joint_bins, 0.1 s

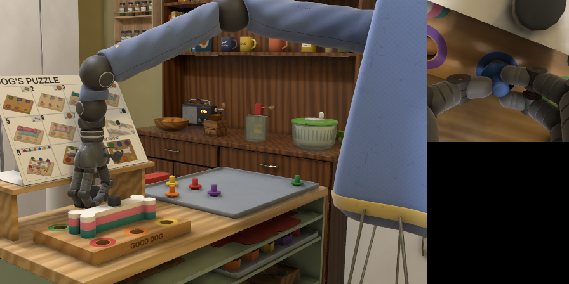R joints 103 -5 -121 75 -62 20 68, 816 197 946, 0 0 -100, -23 97 -1, 7, tips 0 -17 158, 15 12 160, -15 13 160. Torso joints 767. Base. Camera -244 1116 1338, 58 -80 -15, -81 -59 1

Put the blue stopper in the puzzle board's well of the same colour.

128 128 128 128 128 128 128 0 128 128 130 128 127 127 128 128 128 128 128 128 128
